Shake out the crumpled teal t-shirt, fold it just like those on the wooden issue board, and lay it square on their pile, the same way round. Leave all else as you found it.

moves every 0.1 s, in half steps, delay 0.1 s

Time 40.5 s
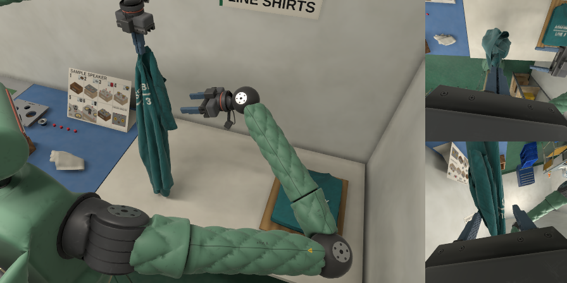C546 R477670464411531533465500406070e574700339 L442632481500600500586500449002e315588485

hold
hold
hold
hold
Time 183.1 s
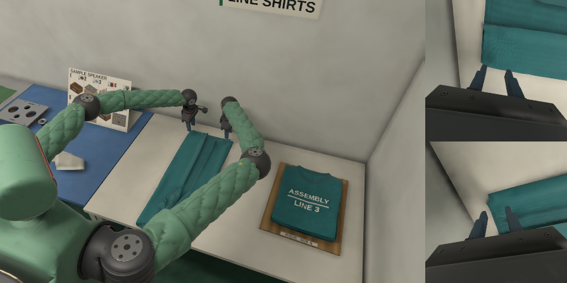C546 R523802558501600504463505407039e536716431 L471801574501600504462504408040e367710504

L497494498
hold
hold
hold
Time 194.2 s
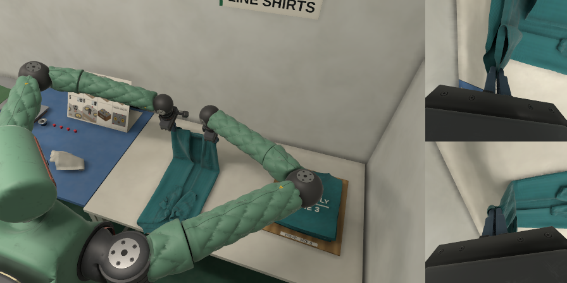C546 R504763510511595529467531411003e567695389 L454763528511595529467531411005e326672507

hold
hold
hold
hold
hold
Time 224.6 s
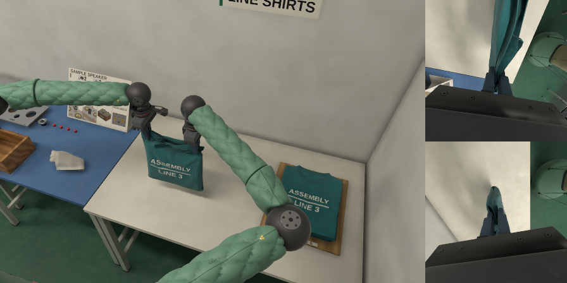C546 R484727460501600502466502406009e546684349 L434726478501600501466501406009e308664459

R514494485497498501500 L511494479498496499500
R530492472497494501500 L529492459497492501500
R540490464497492501500e514502471 L539492447497492501500
R541492462497490501500 L539490447497492501500e550498499
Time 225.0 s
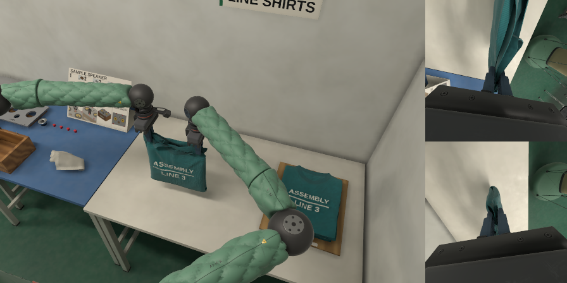C546 R488726456500600501468501405009e548684346 L438726473501600500469500405009e311663459

R540490464496490500500 L535492449497490501500
R538488467496492500500 L536490452497490501500
R535492468496492500500 L534494451497492501500
R538492467497490501500 L536492452496492500500
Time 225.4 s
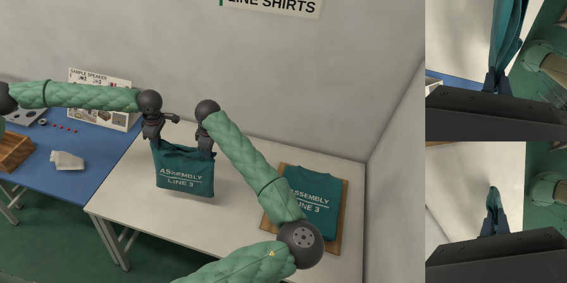C546 R497725449500600498474498403009e551683338 L447725463500600499475499403009e319661458

R539490465497490501500 L537492450496490500500
R540490464497492501500 L537492450497490501500
R539490465497492501500 L538490448497492501500
R539492465497492501500 L537490450497492501500
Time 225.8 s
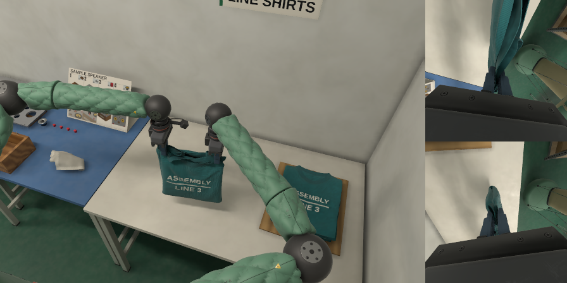C546 R506724442499600497480497402009e555685330 L455724453500600497481497402009e327660457

R539492465496490500500 L537492450496490500500e553500491
R538492467496490500500e506502475 L534492451497490498500e553500491
R538490467497490498500e507500474 L535492449498490499500
R536488466498492499500e507504474 L535490449497492501500
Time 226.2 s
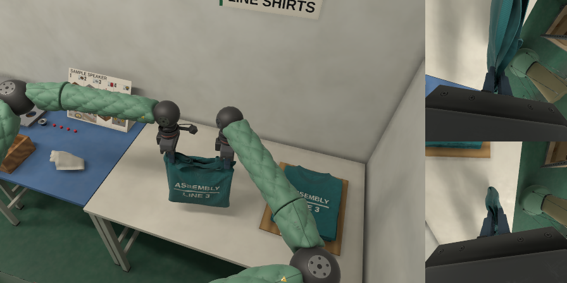C546 R515723436499600494487494401009e557686322 L463723443500600495487495401009e335657455

R537490464497492501500e507510474 L537490450497492501500
R540492464497492501500e506510475 L537492450497492501500
R539492465496490500500e505506477 L537492450497490501500
R538490467496490500500e505504477 L537492450496490500500
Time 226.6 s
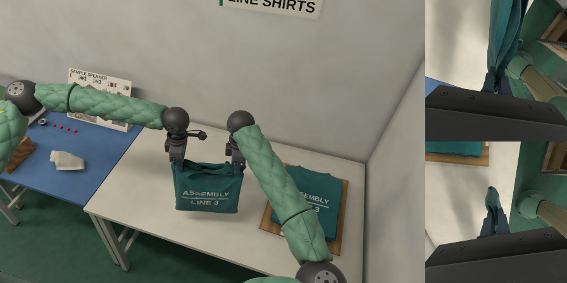C546 R523722428500600493492493401009e559686314 L472722432500600493493493401009e345656453

R538490467497490501500 L536492452497490498500
R539490465497492501500 L536492452498490499500
R539492465497492501500 L535492449497492501500
R539490465498490499500 L536490447497492501500
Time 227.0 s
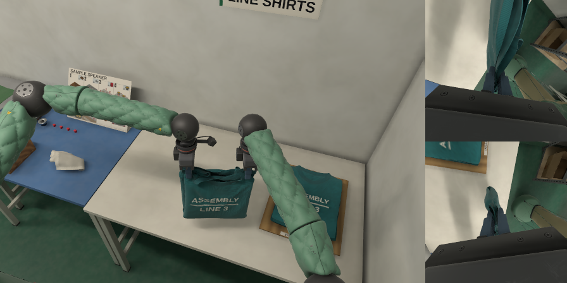C546 R532721422500600491499491400009e560687306 L480721422501600491500491400009e353655450

R539490465498490499500 L537492450497490501500
R535490468496492500500 L535490453498490499500
R520494480 L519494470
R504496493498498499500 L505496489498498499500
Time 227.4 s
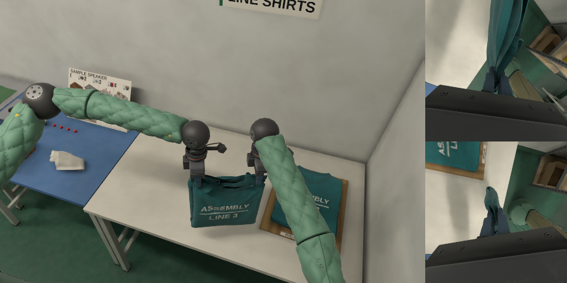C546 R540720415500599489505489401009e561688299 L488719413501600490505490401009e363654446

hold
L494496501
hold
hold
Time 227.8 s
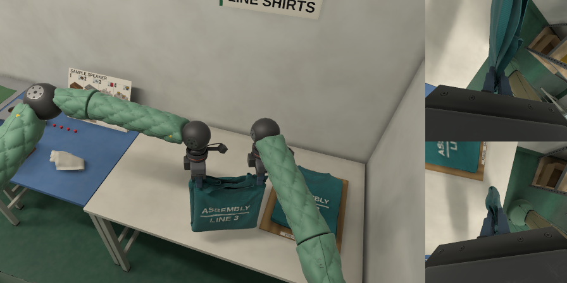C546 R540720415501599489505489401009e561688299 L488720413501599489506489401009e363654446

R500494496 L499496494
R499494494 L499496494
R498494496
L497496498
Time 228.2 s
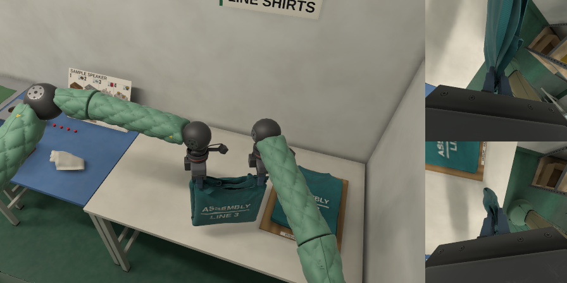C546 R541720414500599489505489401009e561688298 L488720412501599489505489401009e364654445

hold
hold
L497496498
hold
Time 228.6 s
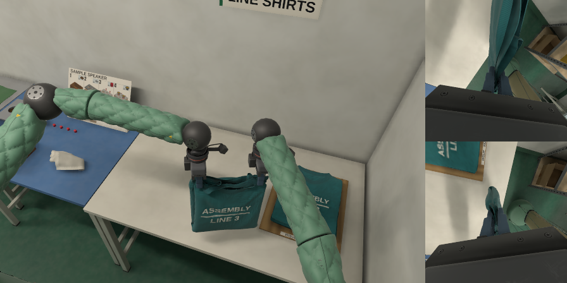C546 R541720415500599489505489401009e561688298 L488719412501599489505489401009e364654445

hold
hold
hold
hold
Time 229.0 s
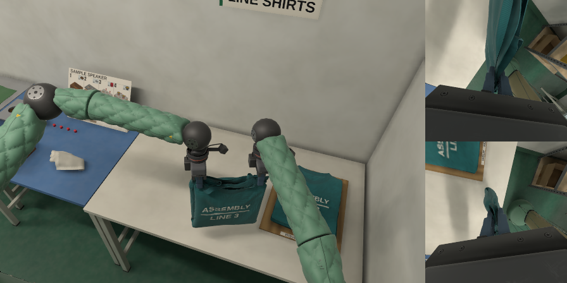C546 R541720415500599489505489401009e561688298 L488719412501599489505489401009e364654445

hold
hold
hold
hold
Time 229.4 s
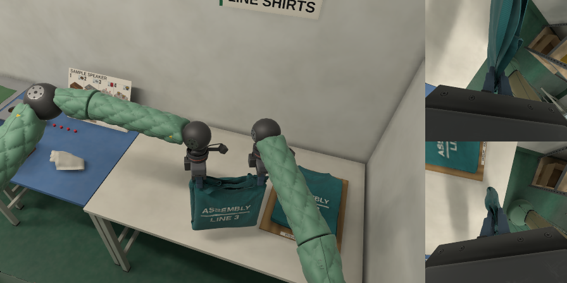C546 R541720415500599489505489401009e561688298 L488719412501599489505489401009e364654445

hold
Re498490506
Re497478508
Re497472505
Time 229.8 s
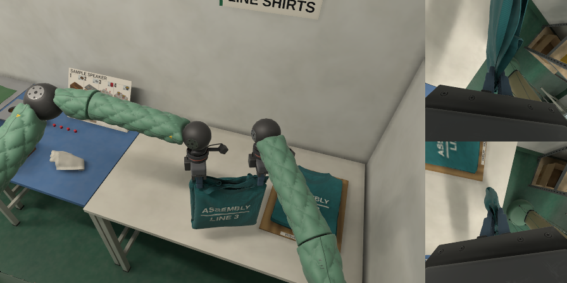C546 R541720415500599489505489401009e561687298 L488720412501599489505489401009e364654445

Re497474505
Re496472507
Re495470504
Re495468508
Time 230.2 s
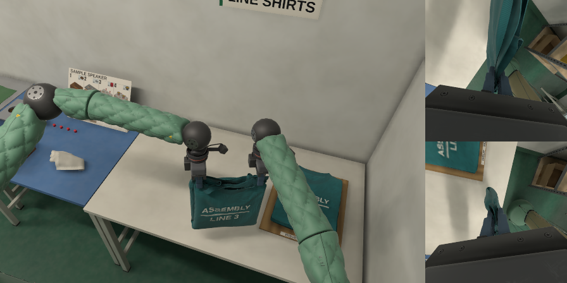C546 R541720415500599489505489401009e561681297 L488719412501599489505489401009e364654445

Re494466506
Re493464507
Re493466507
Re492464509
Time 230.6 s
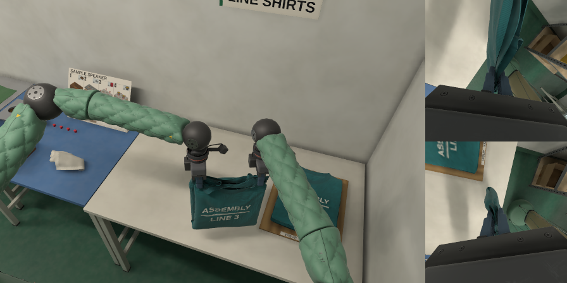C546 R541720415500599489505489401009e560674296 L488719412501599489505489401009e364654445

Re492464509
Re492466509
Re491466511
Re488460511
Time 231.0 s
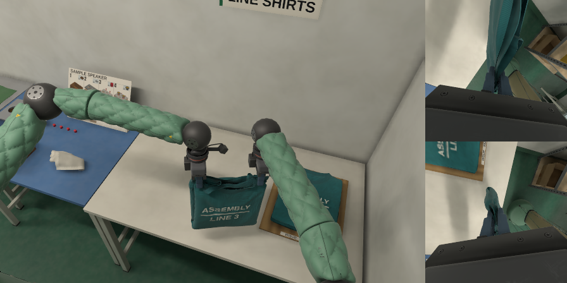C546 R541720415500599489505489401009e558667295 L488719412501599489505489401009e364654445

Re487458513
Re487458513
Re487460513
Re489468514
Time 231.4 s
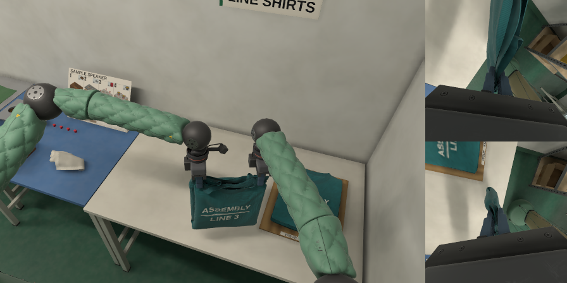C546 R541720415500599489505489401009e556659295 L488719412501599489505489401009e364654445

hold
hold
hold
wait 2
B501500499
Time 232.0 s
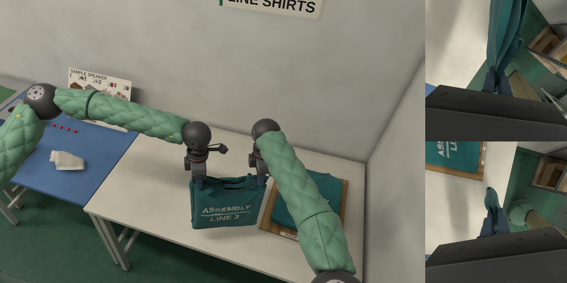C546 R541720415500599489505489401009e554655295 L488719412501599489505489401009e364654445

B503500498
B506501496
B509501494
B511501492
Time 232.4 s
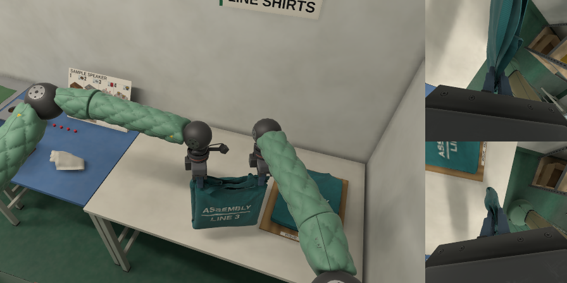C546 R542719414500599489504489401009e555655295 L489719412501599490505490401009e365654447

R498496499 B514501491
B516501490
B519501488
B521501486
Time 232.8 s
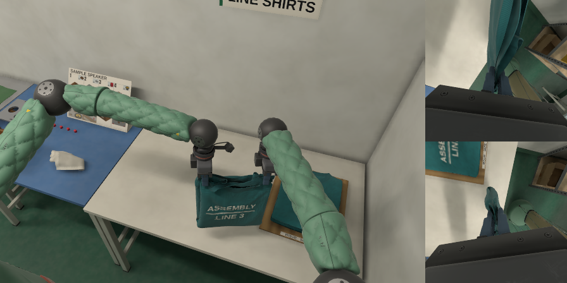C546 R546720415500599489502489401009e556655295 L494719415501599489502489401009e371654452

B523501484
B525502483
B527502482
B528502481
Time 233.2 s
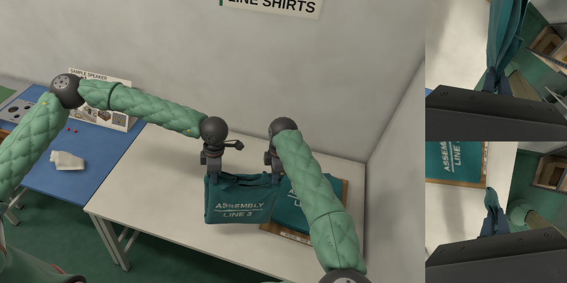C546 R554719416500599489497489401009e559655296 L502719418500599489498489401009e381654460

B530501480
B532502479
B533502479
B533502478
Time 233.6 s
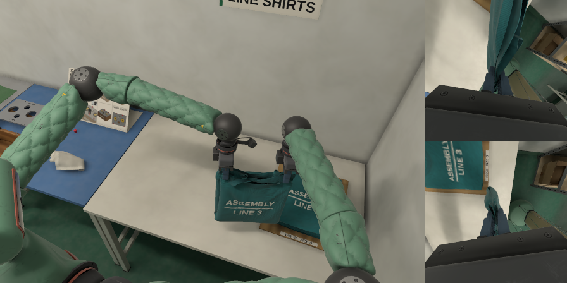C546 R565719417499599489492489401009e562655296 L513719421500599489492489401009e394654471

B533502477
B535502476
B535502477
B534502477
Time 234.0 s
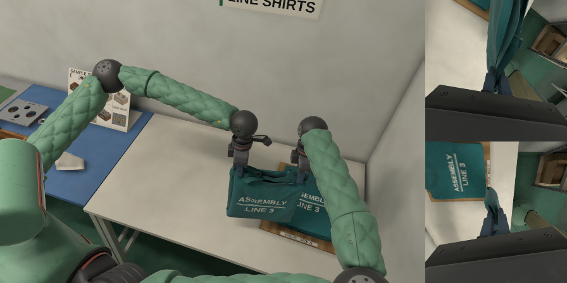C546 R577719417498599489485489402009e566655296 L525719425499599490486489402009e410654482

B534502477
B535502477
B534502478
B533502478
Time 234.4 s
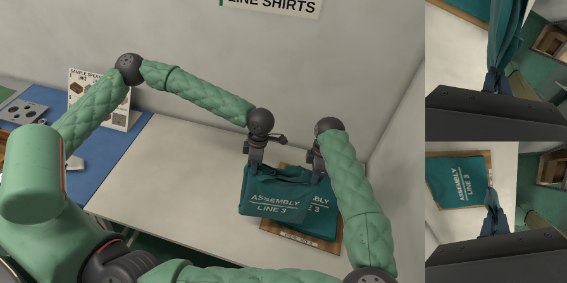C546 R589719416497599489479489403009e571655297 L538719427498599490479489403009e427654492

B532502479
B531501479
B529501480
B528502481
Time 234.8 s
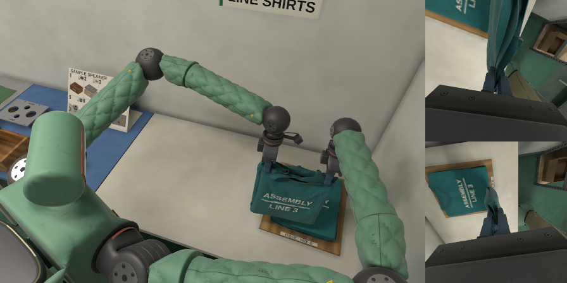C546 R600720415497599489473489404009e574655296 L550719429497599490473489404009e443654501

B527502482
B525501483
B523501485
B520502487
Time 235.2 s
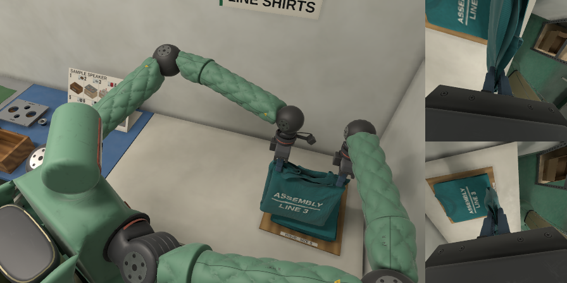C546 R610719412496599489468489406009e578655296 L560719430497599490468489406009e457654507

B518502488
B515501489
B513500491
B511500493
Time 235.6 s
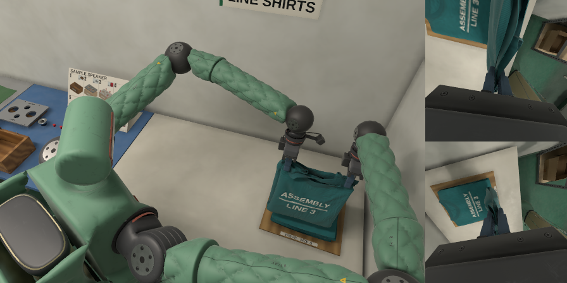C546 R616719411496599489465489407009e580655296 L567719430497599490465489407009e467654511

B508501495
B505501496
hold
hold
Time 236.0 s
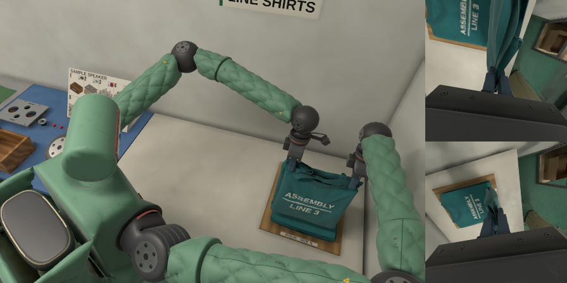C546 R619720410496599490463489408009e581655296 L571720430496599490464489408009e472654513

hold
hold
hold
hold
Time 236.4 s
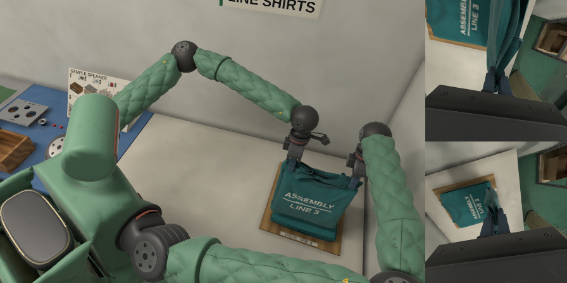C546 R619719410496599490463489408009e581655295 L570719430496599490463489408009e472654513

hold
hold
hold
L496496500
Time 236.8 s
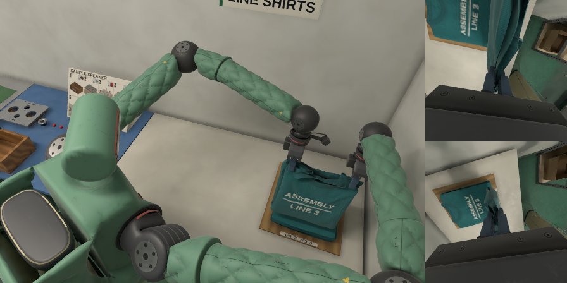C546 R619720410496599490463489408009e581655296 L571719430496599490463489408009e472654513

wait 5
R496496500
hold
hold
hold
hold
R499502497 L498504496
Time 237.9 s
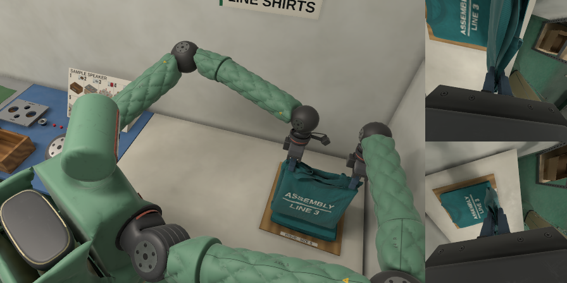C546 R619720410496599490463489408009e581655296 L571719430496599490463489408009e472654513

R502510494497500501500e513520513 L500512493497502501500
R503516492e515528514 L502518494496502502500
R503522495497502501500e515528514 L502520497496502502500
R501524498497502501500e516532515 L499522497496500502500
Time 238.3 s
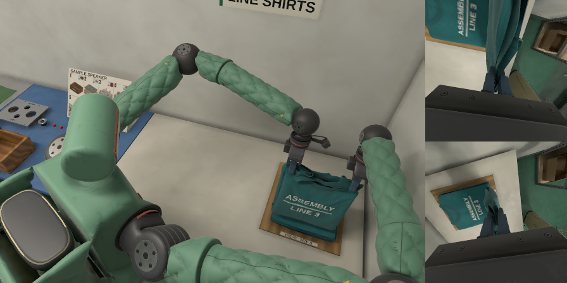C546 R620723409495599488463487408009e582658295 L572723429495599488463487408009e473656512

R498524499496502500500e519536519 L498524499494500501500
R496532500494500501500e519538519 L496532502
R496536502496500502500e519538522 L495536504496502500500
R498536503496500502500e517528525 L498536503494500501500
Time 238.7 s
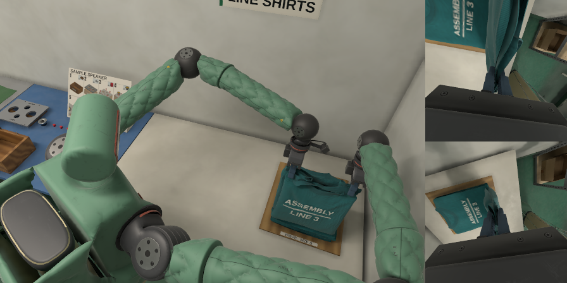C546 R620730409494599485463484408009e584665296 L572729429494599486463485408009e474661514

R500534507494500501500 L500536507493500503500
R501530513494500501500 L501530513
R504526519494502501500 L503526521494500501500
R508520529494502501500 L508522529493500503500
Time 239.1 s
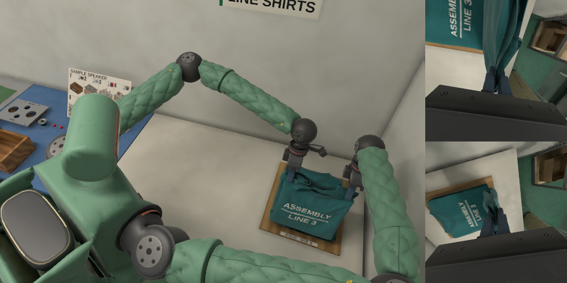C546 R621737411493598482463481409009e587668300 L573737431493598482463481409008e475667515

R511520535493500503500 L511520535493500503500
R514520542493500503500e519492578 L512520541493502503500
R515518543494500501500e518492580 L513520544493500503500
R514518545493500500500 L514518545494500501500
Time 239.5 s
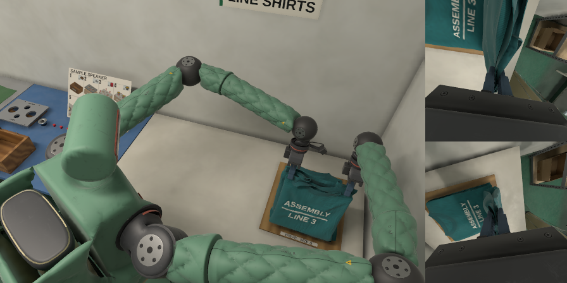C546 R625742419490597478463476410009e589667310 L576742438491597478463476410008e474673518

R514518545493500500500 L515518543494500501500
R514520542493500503500 L515522540493500503500
R513520539493500503500 L513522539493500503500
R512524536494500501500e512510579 L511524538494500501500
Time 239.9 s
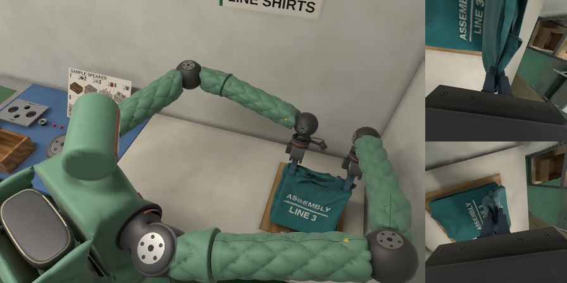C546 R628747428489596473464471411009e592666323 L580747447489596473464471411008e473679521

R511524535494500501500e509508579 L510524537493500500500
R512524534494500501500 L511524535492500502500
R511524535492500502500 L511526535493500503500
R511526535492500502500 L512526536493500503500
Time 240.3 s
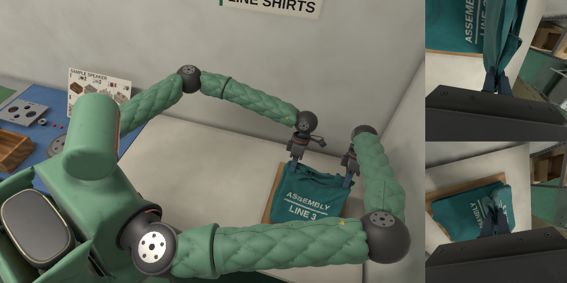C546 R631753435487594469464467413009e593667335 L583753455488594469465466413008e473686523

R511528535493500503500 L511528535493500503500
R512526534494500501500 L511528535493500503500
R511526535494500501500 L511528535494500501500
R511528535493500500500e501532588 L511530535493500503500
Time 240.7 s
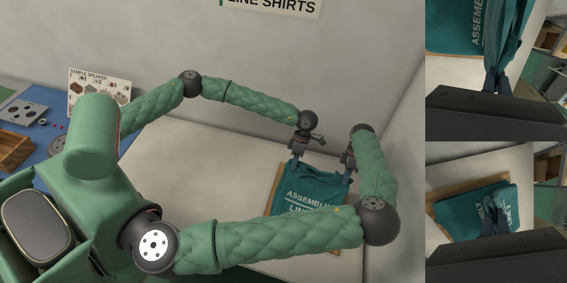C546 R634759443486592465465462414009e594671347 L586760463485592465465462414008e473692523

R511528535492500502500e497532590 L511528535493500503500
R511530535493500503500e496538588 L511528535493500503500
R511528531494500501500e496542581 L508528531494500501500
R505516518e496530562 L504516519496500500500
